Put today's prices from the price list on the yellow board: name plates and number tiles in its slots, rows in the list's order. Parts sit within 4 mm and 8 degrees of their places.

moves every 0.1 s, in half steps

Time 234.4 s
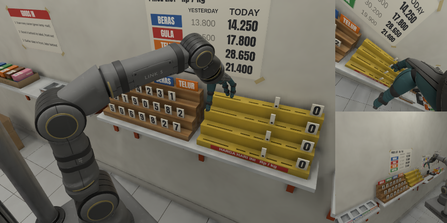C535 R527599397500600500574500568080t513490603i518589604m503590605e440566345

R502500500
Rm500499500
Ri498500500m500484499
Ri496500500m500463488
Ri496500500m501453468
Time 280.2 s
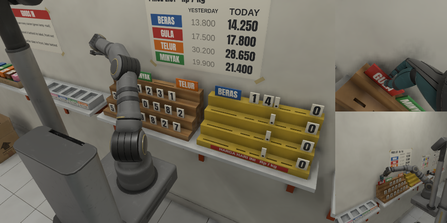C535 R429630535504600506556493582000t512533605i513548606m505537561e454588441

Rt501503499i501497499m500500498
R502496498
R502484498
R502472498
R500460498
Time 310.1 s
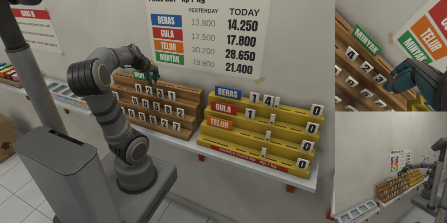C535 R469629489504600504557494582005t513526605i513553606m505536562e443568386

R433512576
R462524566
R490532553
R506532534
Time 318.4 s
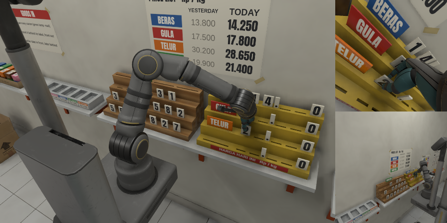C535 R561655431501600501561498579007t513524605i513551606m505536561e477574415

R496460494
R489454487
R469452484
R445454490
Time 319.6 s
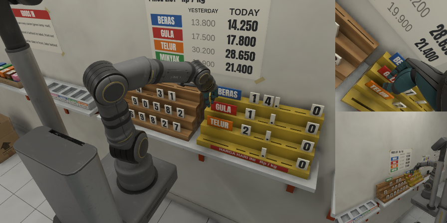C535 R527635449502600502560497580006t513526604i513553606m505536562e454568377

R405486570
R403492566502498502500
R398500561
R394504559502498500500
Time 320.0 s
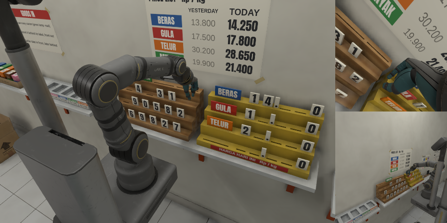C535 R511633460502600503560497580006t513526604i513553606m505536562e449568376

R388510555502498500500
R386516553502498500500
R387522545502498500500
R391526541502496500500
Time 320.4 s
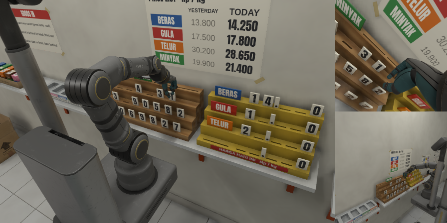C535 R487635471503600504559495581006t513526604i513553606m505536562e444569377

R392532533
R390538531
R386544524
R386548520502498502500
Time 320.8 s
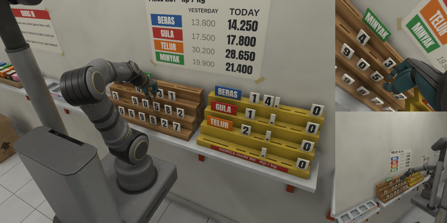C535 R469641476504600504558494582006t513526604i513553606m505536562e440569379

R387552518
R388554521
R400546531500498500500
R417534543
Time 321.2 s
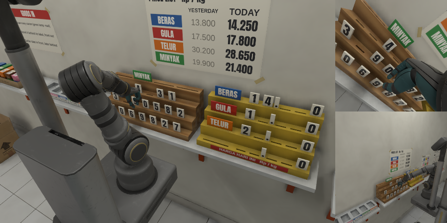C535 R448651480504600505557494582006t513526604i513553606m505536562e437569387

R440526552502498502500e484504567
R468530554e460516557
R491536547
R504536532
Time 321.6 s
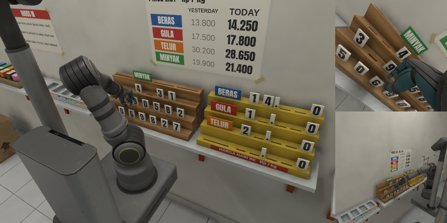C535 R438657490504600505557494582006t513526604i513553606m505536562e432571398

R507530516
R506520504
R504512500
hold
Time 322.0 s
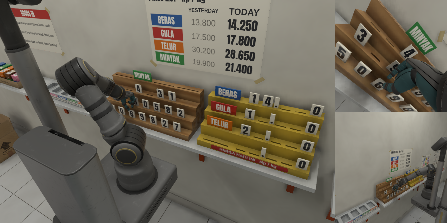C535 R438662492504600505556494582006t513526604i513553606m505536562e428573401

hold
R504500500
hold
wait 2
R502516500t500501500i500496499
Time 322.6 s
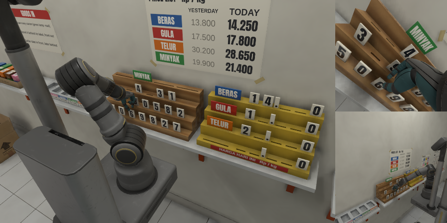C535 R438662492503600505556494582006t513526604i513552606m505536562e428573401

R502530500t500504500i501493499
R502532500
R502522500t500504500i501495500
R502512500t500504500i500496500
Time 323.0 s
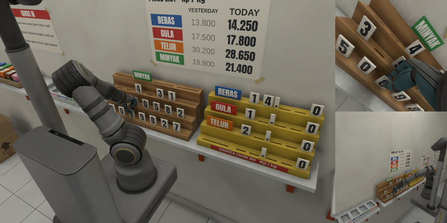C535 R438667492504600505556494582000t513529604i514546605m505536562e424575403

Rt500504500i500496500
Rt500501499i500498499
Rm500500499
Rm500500498
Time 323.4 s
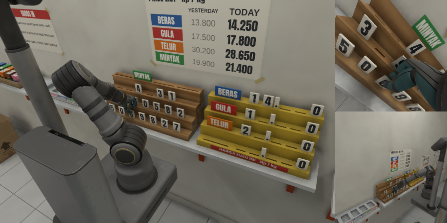C535 R438668492503600505556494582000t512529604i514543605m505536562e423576403

Ri500500499
hold
R502498500
R502486500
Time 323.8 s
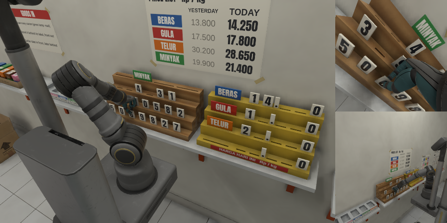C535 R438668492503600505556494582000t512528604i514543605m505536561e423576403

R502472498
R502460496
R499454492
R498450474e551474463
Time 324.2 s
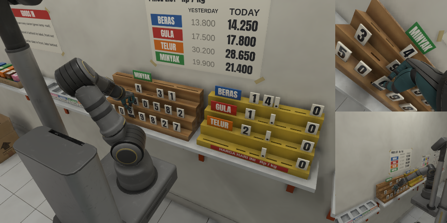C535 R438660491503600506556494582000t512528604i514543605m505536561e428573400

R505450454e563470450
R530460444e558476440
R556470446e530490434
R579466455
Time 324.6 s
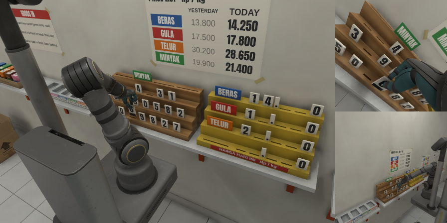C535 R444653482503600506556494583000t512528604i514543605m505536561e437569390

R596452468
R606444479
R613442484
R615444482
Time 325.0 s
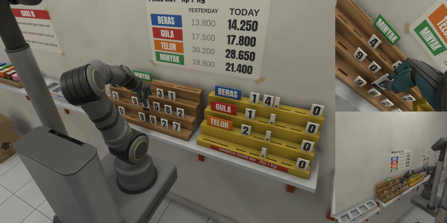C535 R461644478503600506556494583000t512528604i514543605m505536561e440569380

R614448478
R612454471
R612460467
R613464463
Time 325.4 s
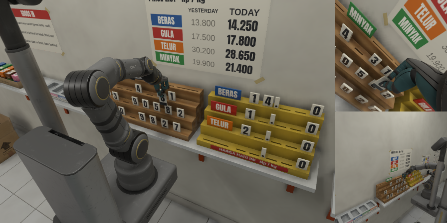C535 R484635472503600506556494583000t512528604i514543605m505536561e444569375

R615468460500502498500
R613472453
R614476449
R612480445
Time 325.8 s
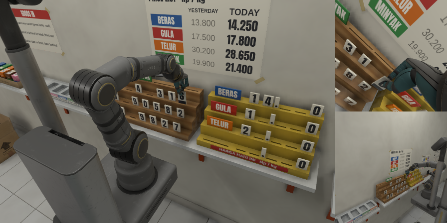C535 R505630463503600506557493582000t512528604i514543605m505536561e448569373

R614486441
R612490437t502503500i500502500m500500499
R613494435
R611496431
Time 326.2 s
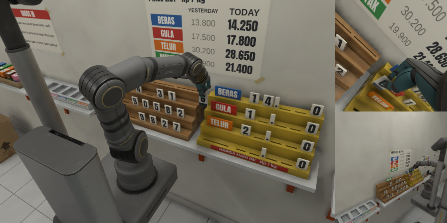C535 R525628452503600506557493582000t514528605i514543605m505536560e454569374

R609500429
R607504425
R605508423
R597512428500502500500e534492566
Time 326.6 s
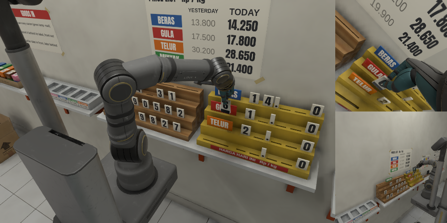C535 R545629438503600506557493582000t514528605i514543605m505536560e461568379

R582512435e527492610
R572506443e526502654
R576504441500502494500e546522657
R589514432t500503499i500501499
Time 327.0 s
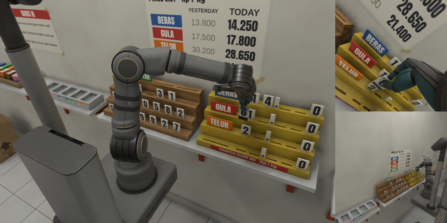C535 R559630427504600506557493582000t514528605i514543605m505536560e467568403

R599522424500500498500
R605524425
R600526443
R592532468
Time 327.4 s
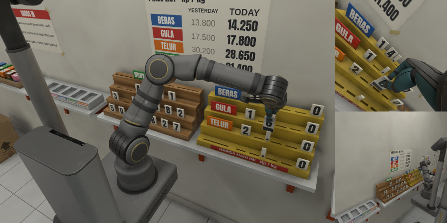C535 R578634414503600506557493582000t514528605i514543605m505536560e488579413

R573538495
R547546513
R523546520e521524513
R509540515
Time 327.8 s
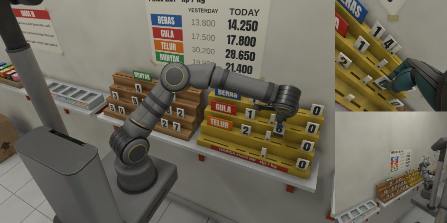C535 R586643416504600506557493582000t514528605i514543605m505536560e498587413

R502528506
R500518502
R500510500
hold
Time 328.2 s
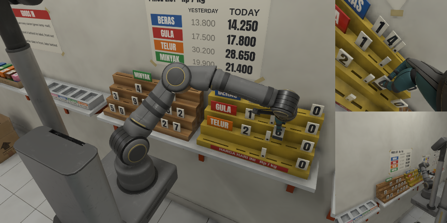C535 R586646416504600506557493582000t514528605i514543605m505536560e499588414

hold
hold
R502508506496494504500
R505516508490490505500
R505520508490490505500
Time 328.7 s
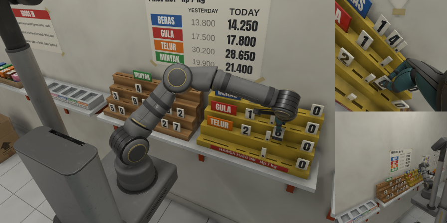C535 R586647417503600504556495583000t514528605i514543605m505536560e500589415

R504520504t499503499
R500518502
R500518500
R500520500
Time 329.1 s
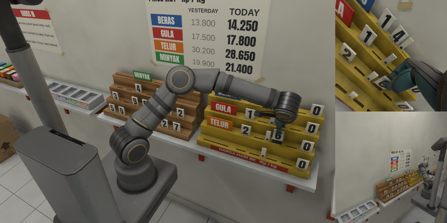C535 R587651417501600501553499585000t513529604i514543605m505536560e501591415

R500522500
R500522500
R500518500
hold
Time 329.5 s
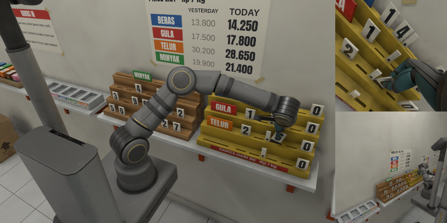C535 R587655417501600501553499585000t512529604i514543605m505536560e502592415

R500504502
hold
hold
R500494502
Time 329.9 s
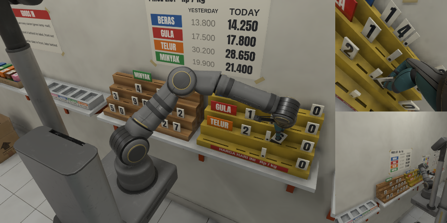C535 R587656417501600501553499585000t512529604i514543605m505536560e502592415

R500488500
R500484500
R500486500
R500490500
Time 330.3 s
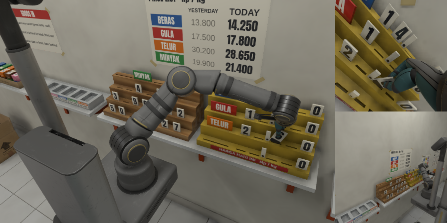C535 R587654417501600501553499585000t512529604i514543606m505536560e502591415

R500492500
Rt502503500i500501500
hold
hold
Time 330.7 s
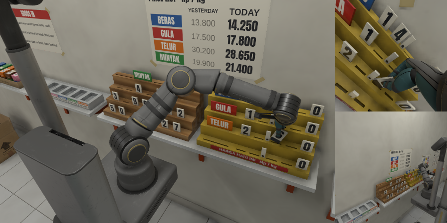C535 R587653417501600501553499585000t513529605i514543605m505536560e502591415

hold
hold
R498496502498502494500
R496492504497504486500
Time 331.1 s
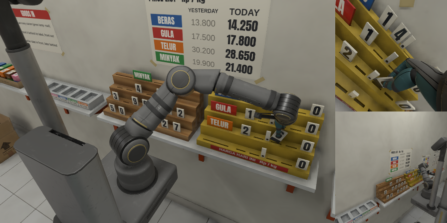C535 R587653417501600501553499585000t513529605i514543605m505536560e501591415

R492490503494506476500e459470519
R490492503490506467500e449464521
R490496503489508461500
R490500503488508463500
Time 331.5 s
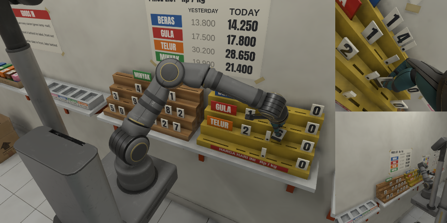C535 R586651417521598496556492583000t513529605i514543605m505536560e492584418

R492502501490508471500
R496502502493506482500
R498500502497502490500
R500500502498500496500
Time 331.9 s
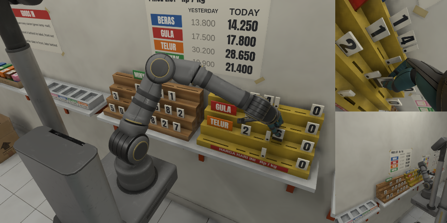C535 R585651417535593490557487581000t513529605i514543605m505536560e486580418

R500500500
hold
hold
R498502498496496500500
R496506498492490499500
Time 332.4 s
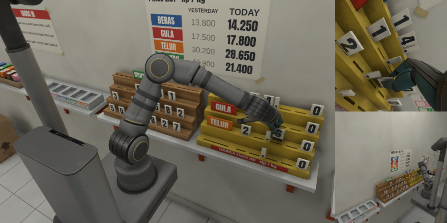C535 R585651417536593489556488582000t513529605i514543605m505536560e486580418

R496508498492490501500
R500510500
R502512500
R502512502
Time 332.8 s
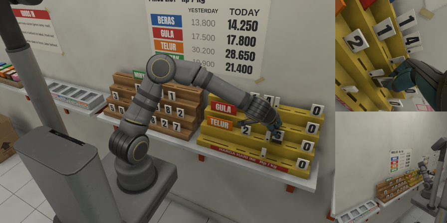C535 R585653417536593488553491584000t513529605i514543605m505536560e487581418

R500512500
R500512500
R500510500
R500504502
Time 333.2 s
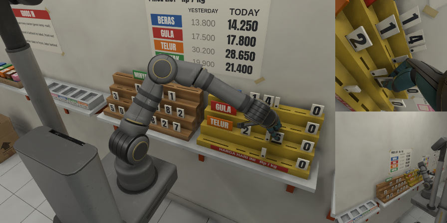C535 R585656417536593488553491584000t513529605i514543605m505536560e488581419

hold
hold
hold
R500504500
R500508500
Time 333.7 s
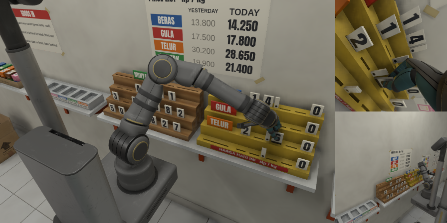C535 R585656417536593488553491584000t513529605i514543605m505536560e488581419

hold
R500504500
hold
hold
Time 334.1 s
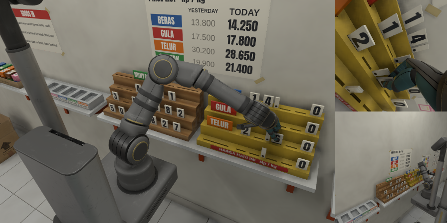C535 R585657417536593488553491584000t513529605i514543605m505536560e488582419

hold
Re499506510
Re501512520
Re500518528
Rt500502499
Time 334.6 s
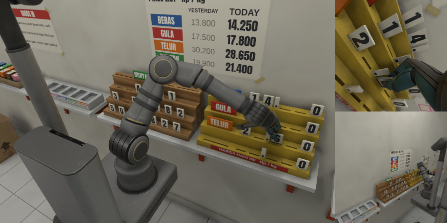C535 R585657417536593488553491584000t513529605i514543605m505536560e489584422

R502498500t499500500i500501500
Rt500499500
R500498500t500498500i499502501
Rt500498500i499504501
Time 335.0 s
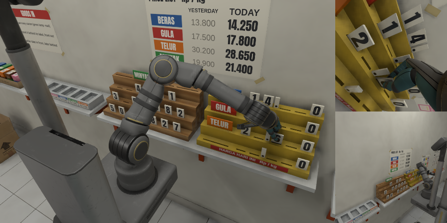C535 R585657417536593488553491584000t513527605i514543605m505536560e489584423

Rt500497500i499505501
R500498498t500496500i499509500m500500501
R498498496t500498500m500500502
R498490496t500501499
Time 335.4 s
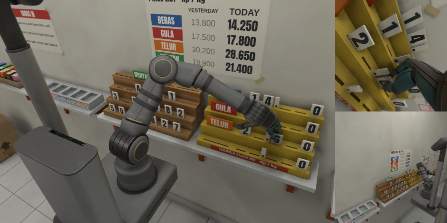C535 R585656417536593488553491584007t512523605i513551606m506536561e488584423

R498480498i500502500
R500468500t500502500m500500501
R500460500t500501500
R494454494
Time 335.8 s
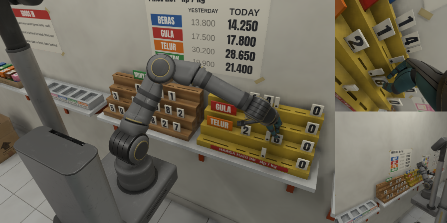C535 R584651416536593488553491584006t513525605i513553606m506536562e487582422

R483450483
R463452482
R438458496
R416468520e409454476
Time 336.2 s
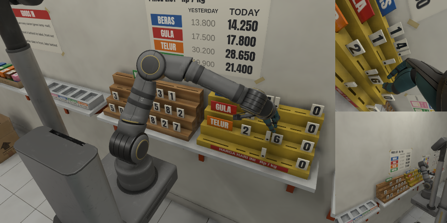C535 R578643414536592488553491584006t513526604i513553606m506536562e479576418

R405474546502500502500e397460479
R402482564502500506500e396480503
R403482574502500506500e394502533
R402480580502500506500
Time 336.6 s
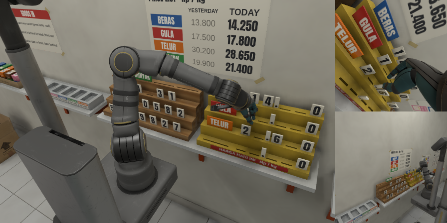C535 R563639422535593489553491584006t513526604i513553606m506536562e460572417

R400478582504500506500
R398480579504500506500
R399484577504500506500
R397486575503500508500
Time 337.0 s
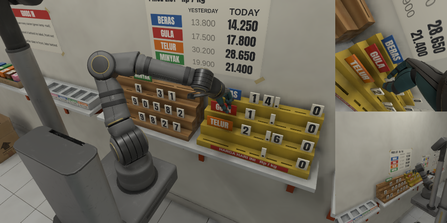C535 R544635436532594490554491584006t513526604i513553606m506536562e439579427

R395490575503500508500
R395492573503500508500
R393496571505500508500
R393498569505500510500
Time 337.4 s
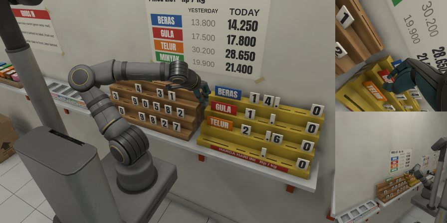C535 R521634452527596493554491584006t513526604i513553606m506536562e419591428

R391500567505500510500
R391502565505500510500
R390506563505500510500
R390508561505500510500
